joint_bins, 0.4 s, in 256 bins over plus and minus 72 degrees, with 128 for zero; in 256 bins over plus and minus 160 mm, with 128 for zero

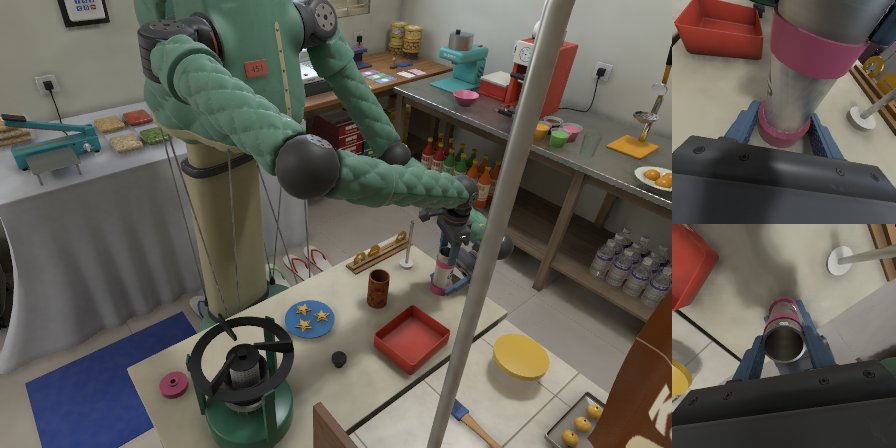R joints 83 10 -112 89 -97 66 -153, 725 150 131, 0 0 -100, -81 58 0, 50. L joints 24 23 -27 72 -85 94 -96, 726 151 20, -35 -84 -41, -93 38 1, 62. Torso joints 859. Camera 1150 -812 956, -53 61 -59, 74 67 2

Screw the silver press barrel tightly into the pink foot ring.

127 128 129 128 127 129 157 97 128 128 128 128 128 128 128 122 128
